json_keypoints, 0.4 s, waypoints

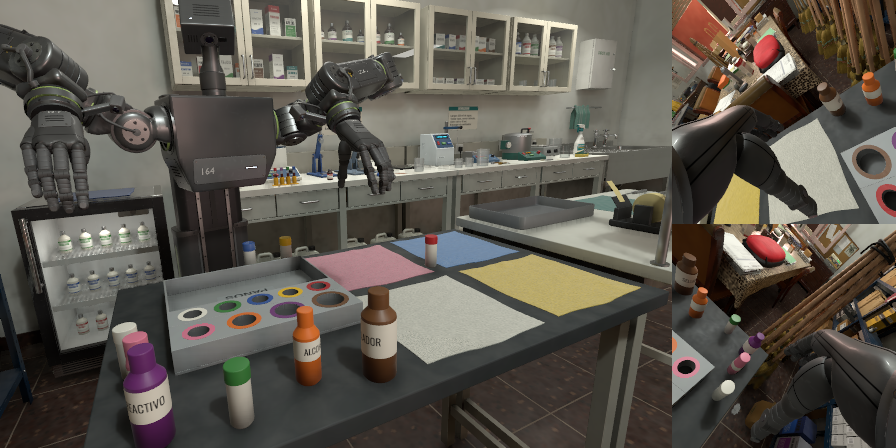R 482 -347 257, 4 0 -100, 99 -11 4, 81, tips 13 -10 103, 18 89 104, 3 90 105, -11 90 102, -24 88 86. L 565 59 237, 0 0 -100, -100 0 0, 81, tips 13 10 103, 18 -89 104, 3 -90 105, -11 -90 102, -24 -88 86. Base. Camera 1075 -366 327, -79 57 -23, 60 80 -4
{"right": {"points": [476.9, -347.4, 376.7, 431.7, -342.1, 254.8, 531.7, -352.8, 258.7], "thumb": [12.6, -10.4, 103.3], "index": [17.7, 89.0, 104.3], "middle": [3.3, 89.6, 105.3], "ring": [-10.5, 89.9, 102.2], "little": [-23.7, 87.8, 85.8]}, "left": {"points": [565.3, 59.0, 356.5, 514.6, 59.0, 236.7, 615.2, 59.1, 236.4], "thumb": [12.6, 10.3, 103.3], "index": [17.7, -89.1, 104.2], "middle": [3.3, -89.6, 105.2], "ring": [-10.5, -90.1, 102.1], "little": [-23.7, -87.9, 85.7]}, "base": [0.0, 0.0, 0.000]}

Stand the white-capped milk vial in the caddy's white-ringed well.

{"right": {"points": [450.5, -434.5, 349.5, 409.8, -414.1, 227.6, 506.4, -441.8, 232.2], "thumb": [12.5, -10.3, 103.3]}, "left": {"points": [565.5, 58.4, 357.2, 515.0, 58.4, 237.3, 615.6, 58.5, 237.1]}}
